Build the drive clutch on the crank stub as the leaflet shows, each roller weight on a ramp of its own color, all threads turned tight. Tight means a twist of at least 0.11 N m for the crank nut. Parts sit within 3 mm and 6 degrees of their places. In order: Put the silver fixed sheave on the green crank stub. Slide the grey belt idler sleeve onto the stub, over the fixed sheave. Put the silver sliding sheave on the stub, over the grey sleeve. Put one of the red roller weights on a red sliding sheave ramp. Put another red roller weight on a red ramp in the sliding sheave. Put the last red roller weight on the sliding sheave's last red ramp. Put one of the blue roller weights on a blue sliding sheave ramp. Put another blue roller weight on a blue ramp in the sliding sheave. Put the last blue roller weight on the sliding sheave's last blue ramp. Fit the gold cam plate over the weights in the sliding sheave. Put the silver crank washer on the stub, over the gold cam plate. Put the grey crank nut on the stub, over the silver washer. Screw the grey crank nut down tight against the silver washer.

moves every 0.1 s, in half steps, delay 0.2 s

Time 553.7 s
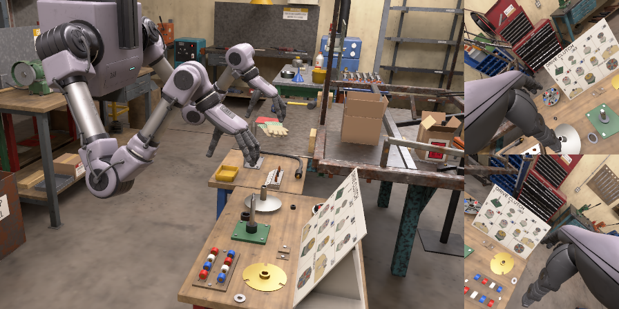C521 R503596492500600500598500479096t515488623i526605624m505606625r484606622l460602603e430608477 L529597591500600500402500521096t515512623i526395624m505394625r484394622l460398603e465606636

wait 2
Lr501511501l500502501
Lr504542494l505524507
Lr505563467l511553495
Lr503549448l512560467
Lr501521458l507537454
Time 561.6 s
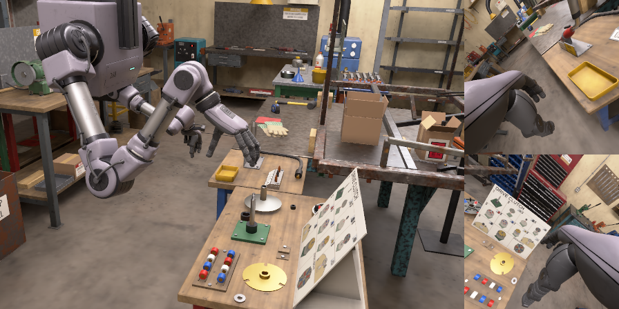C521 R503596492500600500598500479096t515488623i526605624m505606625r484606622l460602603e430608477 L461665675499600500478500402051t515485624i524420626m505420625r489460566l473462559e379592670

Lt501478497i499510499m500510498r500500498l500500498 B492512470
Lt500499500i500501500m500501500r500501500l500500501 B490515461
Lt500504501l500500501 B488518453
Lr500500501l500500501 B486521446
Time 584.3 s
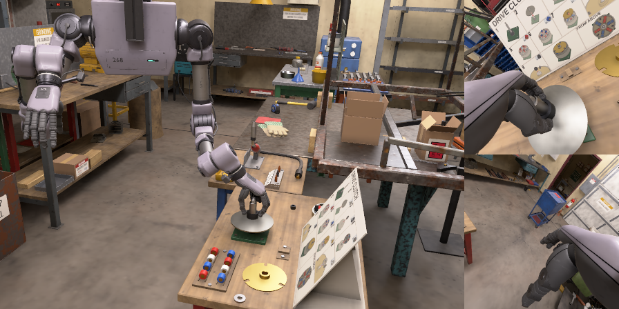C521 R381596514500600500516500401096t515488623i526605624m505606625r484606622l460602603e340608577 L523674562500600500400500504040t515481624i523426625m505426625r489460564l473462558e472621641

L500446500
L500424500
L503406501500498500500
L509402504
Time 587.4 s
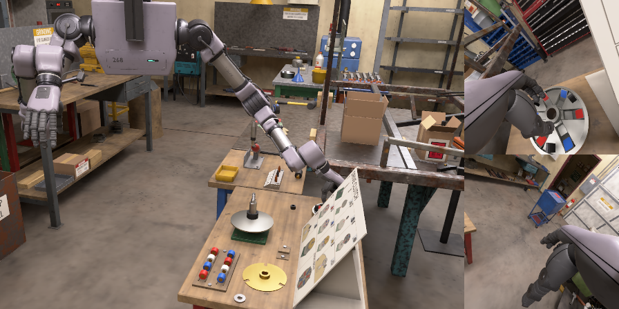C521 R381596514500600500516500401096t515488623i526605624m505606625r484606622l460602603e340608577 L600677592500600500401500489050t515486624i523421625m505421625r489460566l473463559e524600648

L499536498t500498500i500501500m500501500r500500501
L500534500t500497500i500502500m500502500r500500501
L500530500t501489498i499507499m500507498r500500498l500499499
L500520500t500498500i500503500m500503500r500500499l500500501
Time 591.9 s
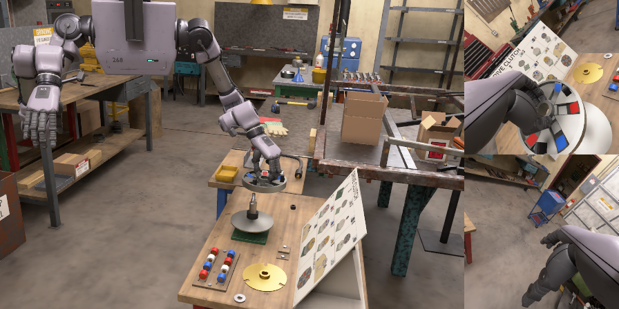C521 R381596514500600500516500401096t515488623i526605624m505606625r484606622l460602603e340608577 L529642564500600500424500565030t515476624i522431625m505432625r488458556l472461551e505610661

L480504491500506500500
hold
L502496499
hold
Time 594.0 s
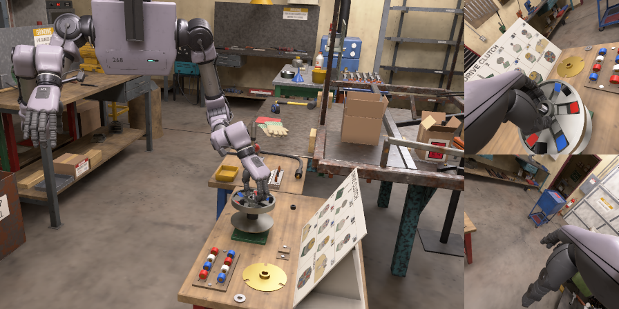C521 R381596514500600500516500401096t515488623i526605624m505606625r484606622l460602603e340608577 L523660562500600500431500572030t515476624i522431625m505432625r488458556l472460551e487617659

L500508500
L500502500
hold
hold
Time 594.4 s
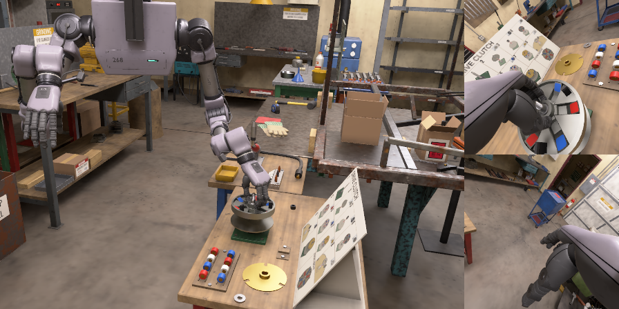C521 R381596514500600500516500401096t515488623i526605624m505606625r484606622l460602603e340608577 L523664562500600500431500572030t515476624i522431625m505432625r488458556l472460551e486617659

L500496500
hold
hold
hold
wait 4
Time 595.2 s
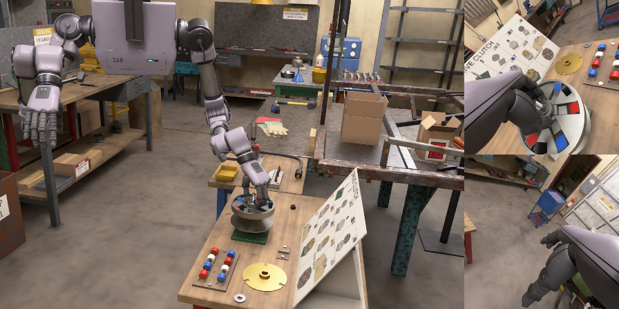C521 R381596514500600500516500401096t515488623i526605624m505606625r484606622l460602603e340608577 L523664562500600500431500572030t515476624i522431625m505432625r488458556l472460551e486617659

Lt504472491m500513495
L500500500t502486497i499507498m500506498
Lt499500500i500499500m500501500
Lt499500500m500499500
Lt499500500
Lt500500499i500499500m500499500
Lt500501500i500499500m500499500
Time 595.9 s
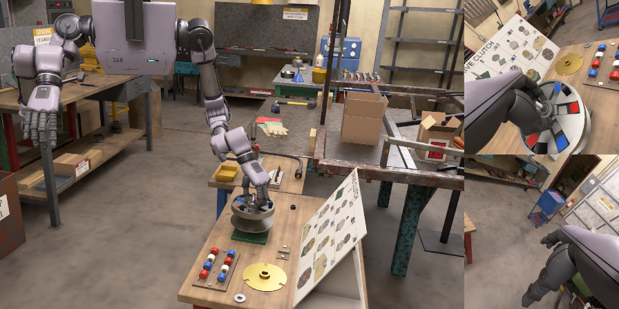C521 R381596514500600500516500401096t515488623i526605624m505606625r484606622l460602603e340608577 L523664562500600500431500572035t515479624i523429626m505430626r488458556l472460551e486617659

Lt500503500i500497500m500496500
hold
Lt500501500i500499500r500501503l500501502
Lr500501505l501502505
Lt500499500r500501505l501502506
Lm500501500r500501506l500501505
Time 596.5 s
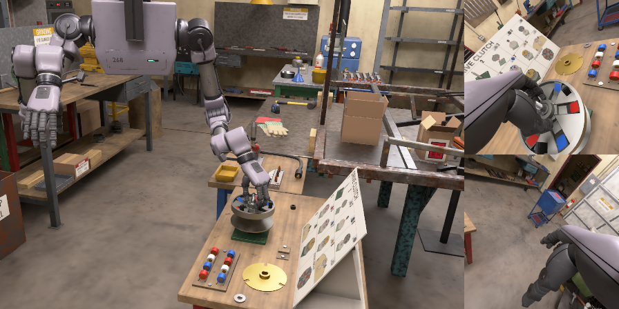C521 R381596514500600500516500401096t515488623i526605624m505606625r484606622l460602603e340608577 L523664562500600500431500572040t515481624i523426626m505426626r488458557l472460551e486617659

Li500499500m500500499r500501505l500500503
L500496500t500503500i500496500m500496500l500500502
L500492500t500504500
L500480500m500497500r500500501
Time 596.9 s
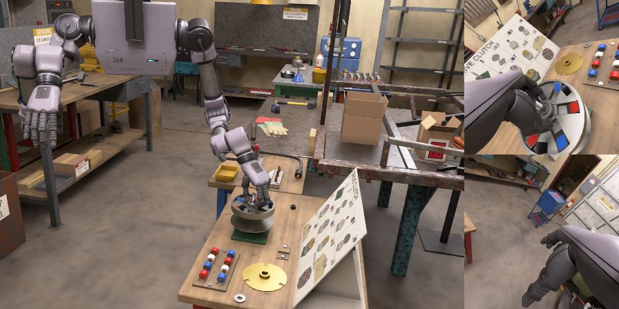C521 R381596514500600500516500401096t515488623i526605624m505606625r484606622l460602603e340608577 L523664562500600500431500572039t515480624i523426626m505427625r489460564l473462558e486617659

L500468500i500499500
L500470500
hold
hold
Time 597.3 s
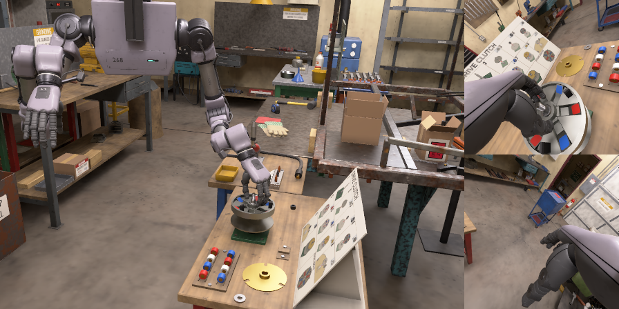C521 R381596514500600500516500401096t515488623i526605624m505606625r484606622l460602603e340608577 L523660562500600500431500572047t515484624i523423626m505422625r489460566l473462559e487617659

hold
Lt500501500i500498500m500501500
Lt500508501i501491501m500511495
Lt500517501i502481501m500529476
Lt500523499i502478499m500529462
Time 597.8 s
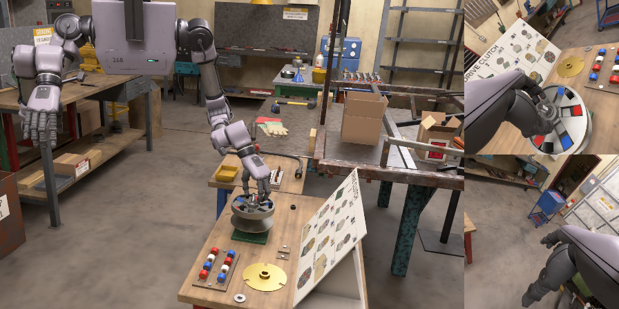C521 R381596514500600500516500401096t515488623i526605624m505606625r484606622l460602603e340608577 L523659562500600500431500572047t515484624i523422626m505423625r489460566l473462559e487617659

Lt501520498i502483498m500519460
Lm500505477
Lt500505499m500502491
Lm500501495
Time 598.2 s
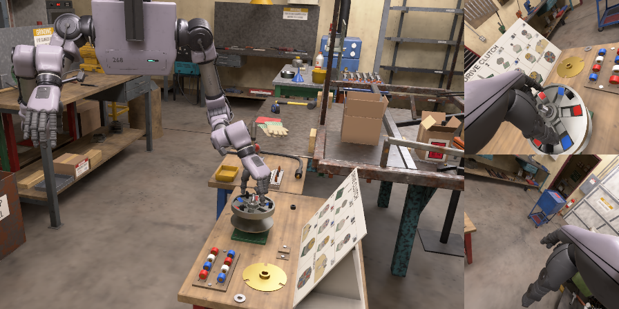C521 R381596514500600500516500401096t515488623i526605624m505606625r484606622l460602603e340608577 L523659562500600500431500572066t515507624i526398625m505455587r489460566l473462559e487617659

Li500502501
L500492496500502500500t500496501i499507501
L497480492500506500500t500493501i499510501
L492472476500514500500t500491501i499510500
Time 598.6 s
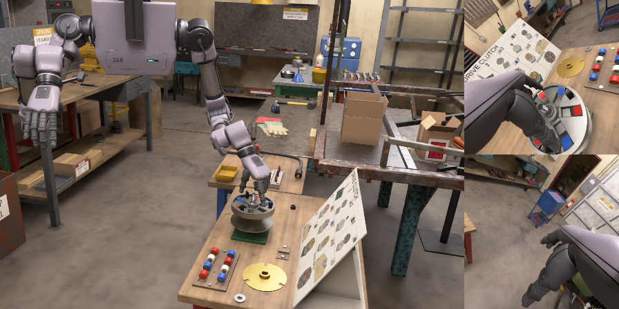C521 R381596514500600500516500401096t515488623i526605624m505606625r484606622l460602603e340608577 L523659562500600500431500572072t515512623i526395625m505457575r489460566l473462559e487617659

L486474459500522500500t500490501
L477482437500528500500t500490500i500506499
L470490422498530501500t500489500i499507500
L467498412498532501500t500489500i499510500
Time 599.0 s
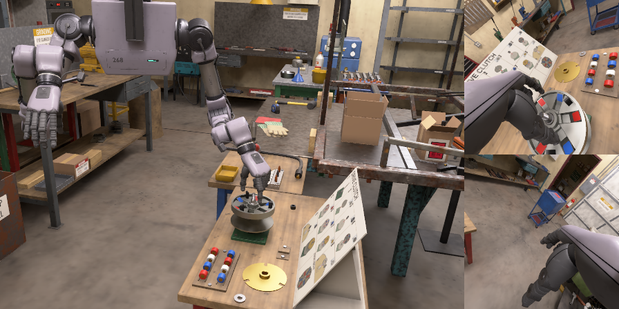C521 R381596514500600500516500401096t515488623i526605624m505606625r484606622l460602603e340608577 L521654557500600500438500578055t515502624i525409626m505457574r489460566l473462559e488617655

L467502410500532500500t500489500i499510500
L468506407500536500500t500490500i499511500
L467506410500538500500t500491500i499511500
L468508414498542501500t500492500i499511500
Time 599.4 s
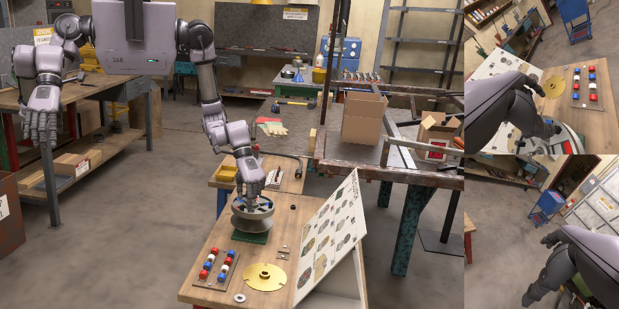C521 R381596514500600500516500401096t515488623i526605624m505606625r484606622l460602603e340608577 L515653540500600500457500590036t515489625i524419626m505457574r489460566l473462559e483620639

L471510424498540501500t500492500i500506500
L476522435498540501500t500498500
L481534446500536500500t500493498i499511497m500500499r500500499
L486550459500534500500t500499500i500502500m500499500r500501500
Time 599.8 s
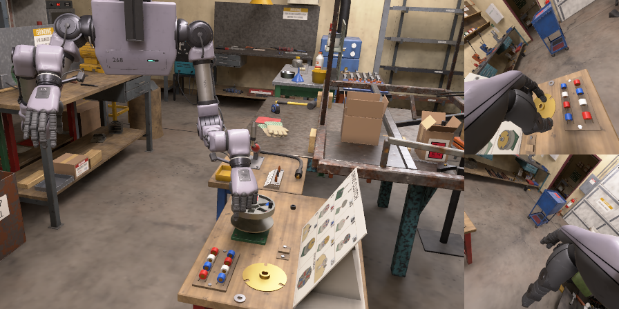C521 R381596514500600500516500401096t515488623i526605624m505606625r484606622l460602603e340608577 L508655523500600500484500599019t515478625i522432626m505457574r489460566l473462559e481619622

L489568467498532501500t500497500
L495580480497524499500t500491498i499507498m500500499r500500499l500500499
L496582490499514498500t500499500i500499500m500501500r500499500l500500501
L496572498500506500500t500501501l500500501
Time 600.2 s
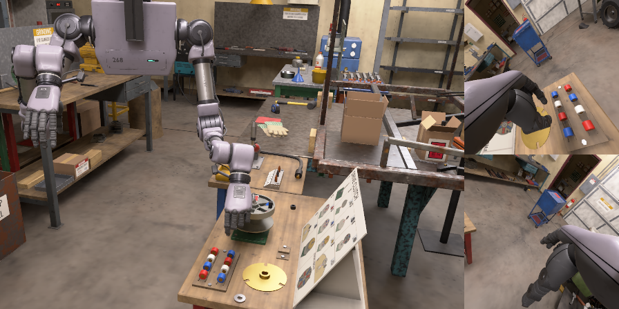C521 R381596514500600500516500401096t515488623i526605624m505606625r484606622l460602603e340608577 L505665513499600500509500600014t515475624i522436625m505456574r489460566l473462559e482616612

L499552498m500500501r500500501
L501530502
L501512502
hold
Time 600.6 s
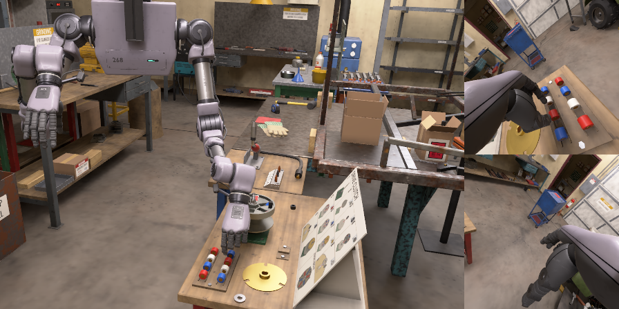C521 R381596514500600500516500401096t515488623i526605624m505606625r484606622l460602603e340608577 L504679512499600500515500599012t515473625i522435625m505457574r489460566l473462560e482615609

hold
hold
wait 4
L500516500500502500500
L500532500t500496499i500501500
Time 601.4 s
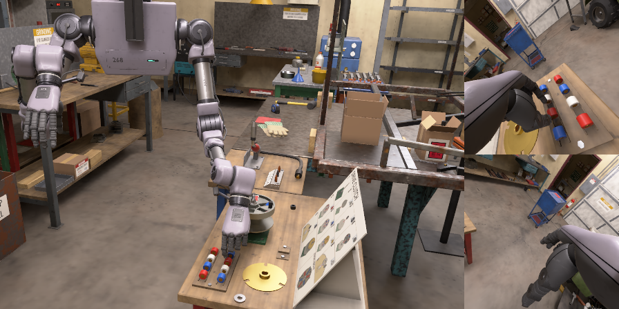C521 R381596514500600500516500401096t515488623i526605624m505606625r484606622l460602603e340608577 L504681512500600500515500599012t515473625i522435625m505457575r489460566l473462560e481615609

L500536500499502498500t500493499i500504500
L502526499499502498500t500494500i500505500
L502514499i500505500
Lt500500499i500502500
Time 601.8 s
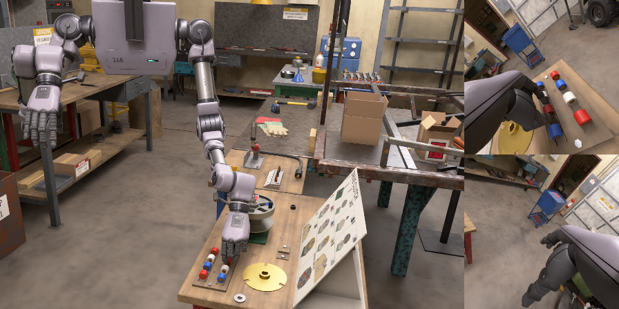C521 R381596514500600500516500401096t515488623i526605624m505606625r484606622l460602603e340608577 L504686512500600500516500599007t515468624i522437626m505457575r489460566l473462560e482614607

Lt501495498i500505498m500500498r500500499l500500499
L498502501t501490497i499509497m500500497r500500497l500500497
Lt501489497i499510496m500500497
Lt501489497m500500497r500500497l500500497
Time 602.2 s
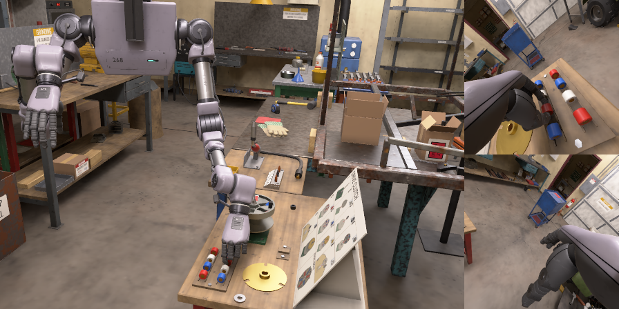C521 R381596514500600500516500401096t515488623i526605624m505606625r484606622l460602603e340608577 L504687512500600500517500599006t515468624i522439625m505456573r489460566l473462559e482614606

Li499510496m500500497r500500497l500500498
Li499510497m500500497r500500497l500500498
Lm500500497r500500497l500500498
hold
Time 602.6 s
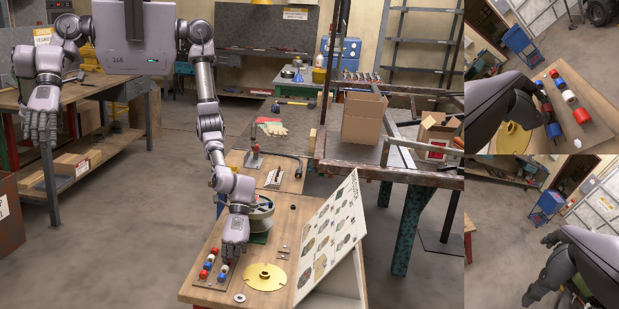C521 R381596514500600500516500401096t515488623i526605624m505606625r484606622l460602603e340608577 L504687512500600500517500599004t514467624i522440625m505456569r489460561l473462556e482614606

L500498500m500500497r500499497l500499498
L500488500
L500472500m500500497r500499498l500499498
L500444500
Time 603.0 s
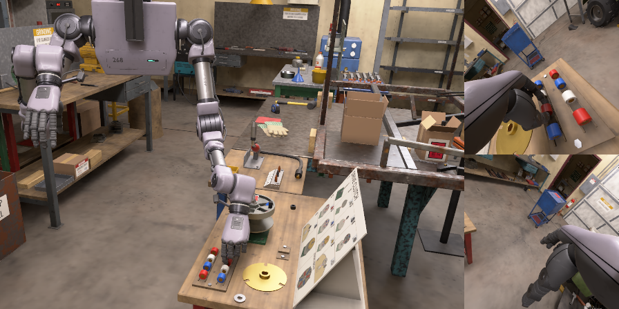C521 R381596514500600500516500401096t515488623i526605624m505606625r484606622l460602603e340608577 L504687512500600500517500599004t514467624i522440625m505456566r488459558l473462553e481614606

L504422502500502500500t503489497m500499498r500499499l500499499
L510412513500508500500
L519412531500516500500
L533420557501524502500
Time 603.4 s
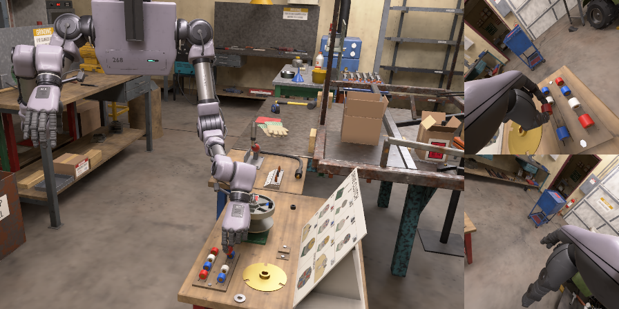C521 R381596514500600500516500401096t515488623i526605624m505606625r484606622l460602603e340608577 L504675512500600500518500598004t514467624i522440625m505456563r488458556l472461552e482615610

L547432579501528502500
L558448596501528502500
L562460607501528502500
L564470611501526502500
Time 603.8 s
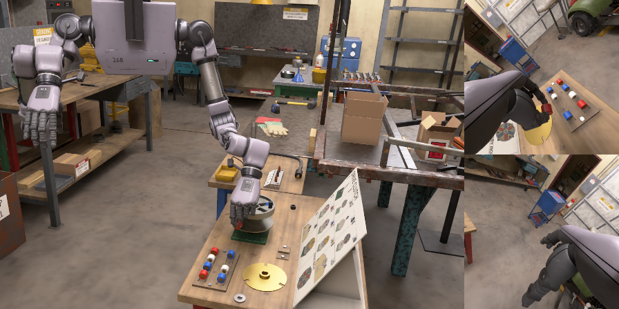C521 R381596514500600500516500401096t515488623i526605624m505606625r484606622l460602603e339608577 L512659524501600499533500594004t514467624i522440625m505455563r488458556l472460551e493616620

L565476608501526502500
L557488594501524502500t504490497r500499499l500499499
L545504576501518502500
L529524550501512502500
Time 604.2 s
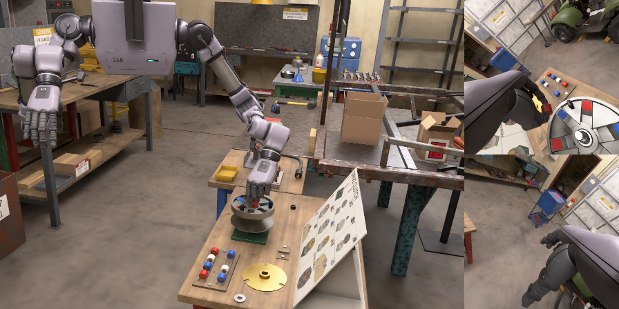C521 R381596514500600500516500401096t515488623i526605624m505606625r484606622l460602603e339608577 L525653546501600500550500587004t514467624i522440625m505455563r488458556l472460551e518605642

L516532525
L507524507500504500500
L501510502500502500500
hold
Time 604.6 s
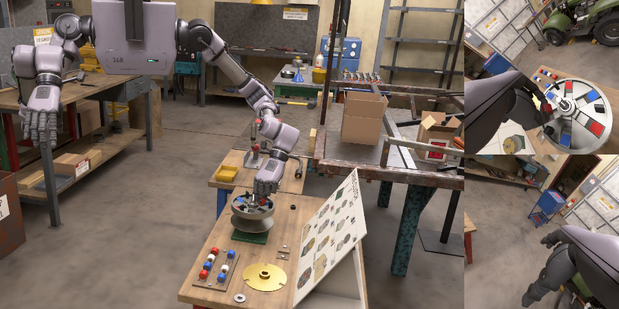C521 R381596514500600500516500401096t515488623i526605624m505606625r484606622l460602603e340608577 L530658555500600500557500582005t515467624i522439625m505455563r488457555l472459550e528595651

hold
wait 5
L503510501
L501518502500498500500
L500522500
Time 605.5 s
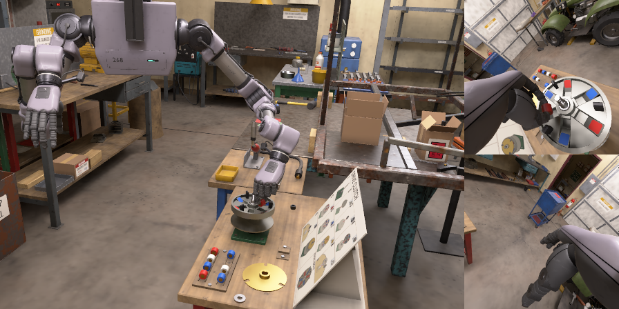C521 R381596514500600500516500401096t515488623i526605624m505606625r484606622l460602603e340608577 L530658555500600500557500582005t515467624i522439625m505455563r488457555l472459550e527596651

L500520500500496500500
L502518499
L500516500t502492498i499508497
L500510500t501497499i500503499
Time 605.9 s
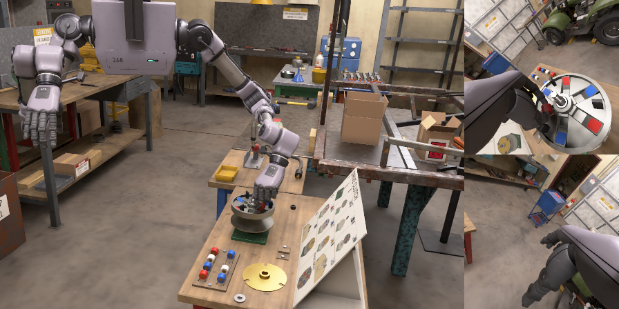C521 R381596514500600500516500401096t515488623i526605624m505606625r484606622l460602603e340608577 L530662555500600500556500583005t515467624i522439625m505455563r488457555l472459550e525598650

Lt500501500i500499500
hold
Li500499500
Lt500501500i500499500
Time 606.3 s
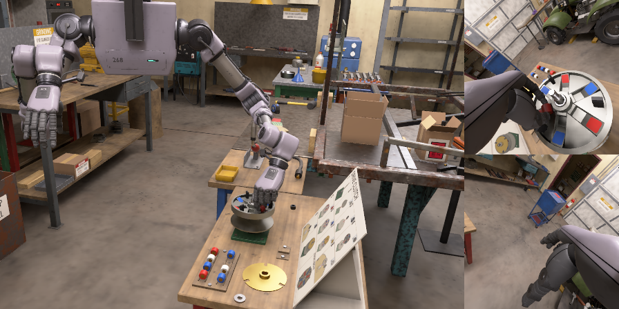C521 R381596514500600500516500401096t515488623i526605624m505606625r484606622l460602603e340608577 L530664555500600500555500583006t515468624i522439625m505455563r488457555l472459550e524599650

Lt500502500i500498500
Li500497500
hold
hold
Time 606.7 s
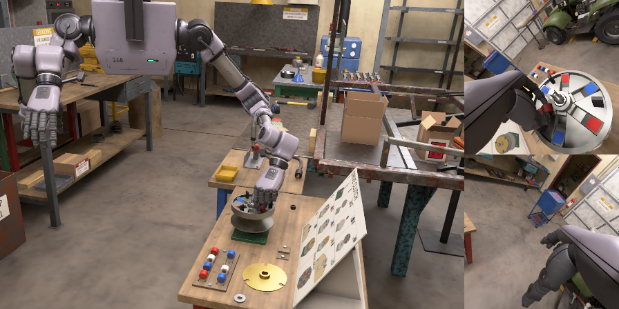C521 R381596514500600500516500401096t515488623i526605624m505606625r484606622l460602603e340608577 L530664555500600500555500583008t514469624i522438625m505455563r488457555l472459550e524599650

hold
L500486500t500502500i500498501
L498468501
L496446498500498500500i500499500m500501503r500501503l500501502
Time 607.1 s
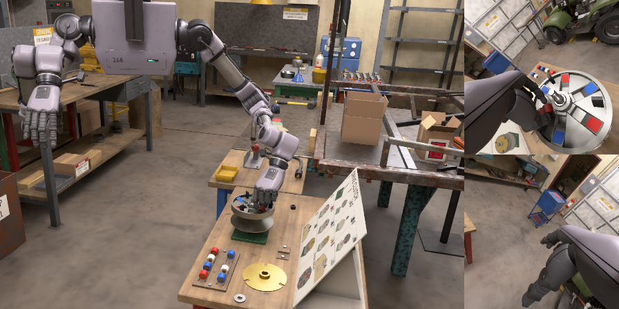C521 R381596514500600500516500401096t515488623i526605624m505606625r484606622l460602603e340608577 L530664555500600500555500583010t515470624i522436625m505455563r488457555l472459550e524599650

L489438490500494500500m500501507r500503506l500501504
L475444478500490500500m500502507r500502507l500501504
L456466464500484500500m500500506r500501506l500501505
L435494444500478500500m500500504r500500505l500501504
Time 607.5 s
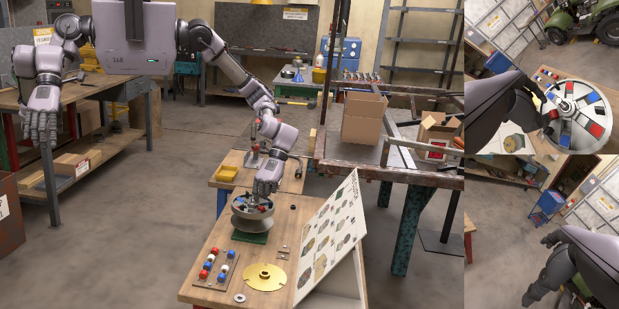C521 R381596514500600500516500401096t515488623i526605624m505606625r484606622l460602603e340608577 L529655554500600500554500584012t514472624i522434626m505456566r488458558l472460552e529594652

L419518430500474500500m500499503l500501504
L409536422500474500500l500501502
L406548422500474500500m500500501
L411556426500474500500m500500501
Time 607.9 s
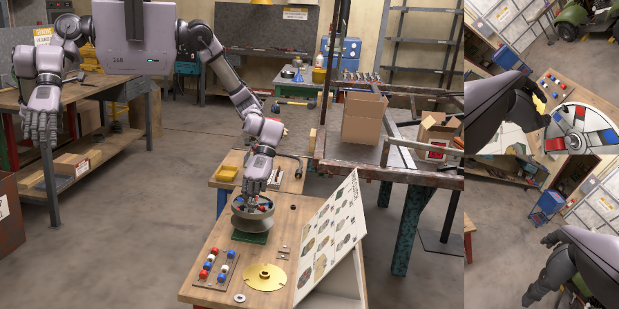C521 R381596514500600500516500401096t515488623i526605624m505606625r484606622l460602603e340608577 L518652545500600500541500591012t514472624i522434626m505457573r489460565l473462558e514607645

L419562435499476498500t501501500
L435576449499478498500
L452588461499482498500
L476582480l500500501
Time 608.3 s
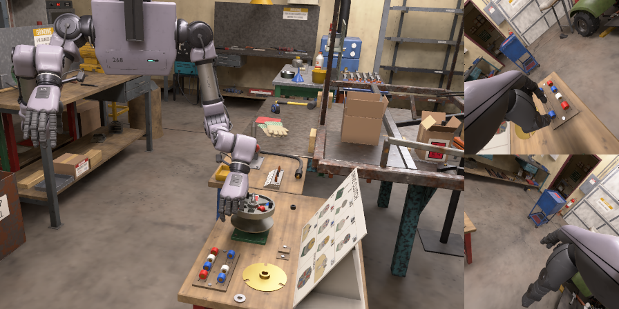C521 R381596514500600500516500401096t515488623i526605624m505606625r484606622l460602603e340608577 L500663530499600500524500597012t515472624i522434626m505457574r489459566l473462559e484620629

L490566492499496498500
L500538500
L501516502
hold
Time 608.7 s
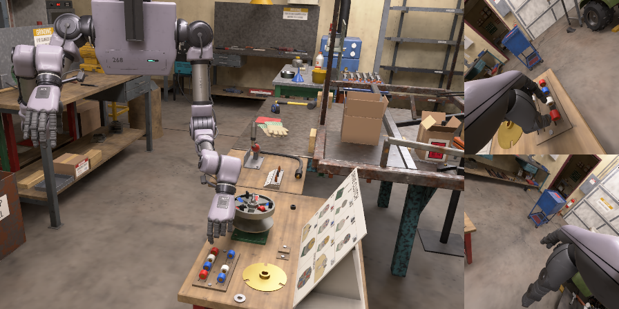C521 R381596514500600500516500401096t515488623i526605624m505606625r484606622l460602603e340608577 L493678524500600500516500599013t515473624i522434626m505456574r489459566l473462560e473620623

hold
hold
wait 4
L500516500
L502532499i500502500
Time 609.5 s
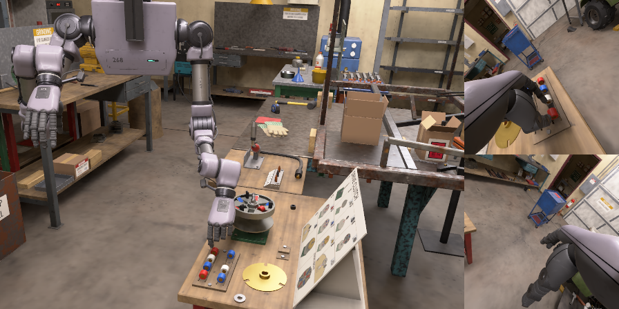C521 R381596514500600500516500401096t515488623i526605624m505606625r484606622l460602603e340608577 L493680524500600500516500599013t515473624i522434626m505456574r489459566l473462560e473620623

L502536499500502500500t500496500i500505500
L501528502
L501516502i500505500
L500506500t500497501i500505500
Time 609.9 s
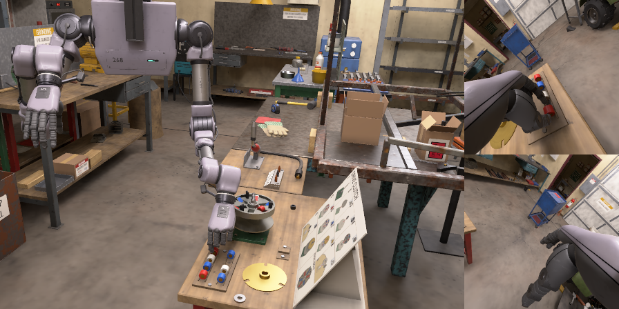C521 R381596514500600500516500401096t515488623i526605624m505606625r484606622l460602603e340608577 L493686524500600500516500599009t515471624i522437626m505456574r489459566l473462560e473620622

Li500501500
Lt500498499i500504498l500500499
Lt500493497i499508497m500500497r500500498l500500498
Lt501489496i499512496r500500497l500500497
